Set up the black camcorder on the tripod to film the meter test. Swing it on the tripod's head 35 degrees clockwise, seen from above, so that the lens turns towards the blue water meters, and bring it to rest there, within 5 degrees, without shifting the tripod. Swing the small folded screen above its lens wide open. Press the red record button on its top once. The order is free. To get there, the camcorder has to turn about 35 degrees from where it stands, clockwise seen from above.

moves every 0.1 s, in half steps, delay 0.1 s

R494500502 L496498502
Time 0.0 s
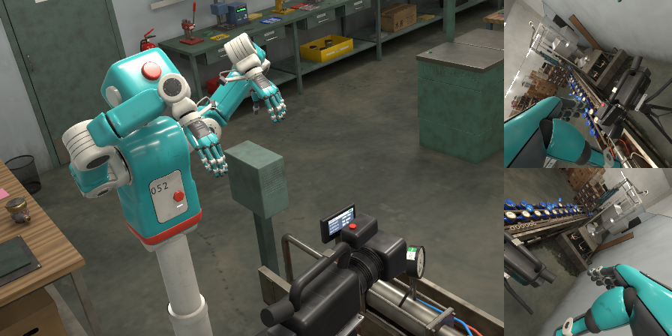C529 R465627489500600500560500420063t510492581i514569582m503570583r492570580l481569568e404610495 L492628544500600500440500580063t510508581i514431582m503430583r492430580l481431568e484618605

Lt505498501i500498499m500499500
L494500502t524483500i501494497m500494499r500498499
Lt538462491i502484491m500485497r499491497l498497498
Lt533446478i503480486m500474489r498481490l496494496
Lt507442469i503482486m500477486r497482489l494489491
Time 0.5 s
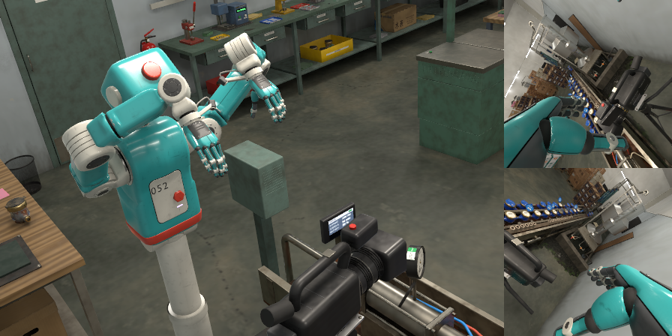C529 R465627489500600500560500420063t510492581i514569582m503570583r492570580l481569568e404610495 L492628544500600500440500580054t543483578i515419576m503419581r491423578l480430567e484618606

Lt490460476r498489492l494490490
Li501497496m500495495r499494494l497496496
Lt492494498i499502502m500499500r499495495
Lt496504504i495518514m500515511r500503503l499500499
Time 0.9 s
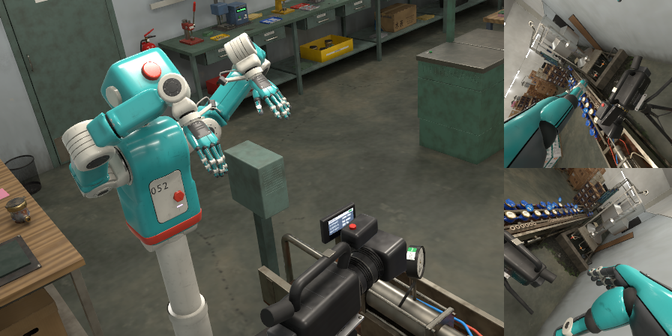C529 R465627489500600500560500420063t510492581i514569582m503570583r492570580l481569568e404610495 L492628544500600500440500580021t541435550i518407566m502400568r489408567l475421559e484618606

Lt494514508i494539519m500551512r501532513l501516509
Lt488523507i495553513m501566488r504560501l507542505
Lt481528500i498541504m502550468r505557474l510550485
Lt482524497r503532465l507533471
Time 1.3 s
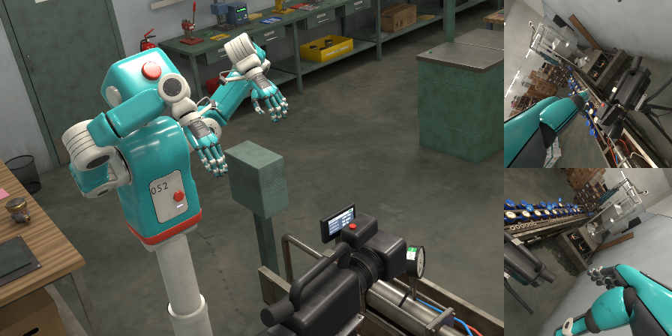C529 R465627489500600500560500420063t510492581i514569582m503570583r492570580l481569568e404610495 L492628544500600500440500580000t530451558i511452585m503462571r491455575l480453569e484618606

Lt487515496l505511478
Lt494506498i500504499m500501496
Lt498502498i500504499l501500496
R508514499500498496500 L507510490500502500500t499501499
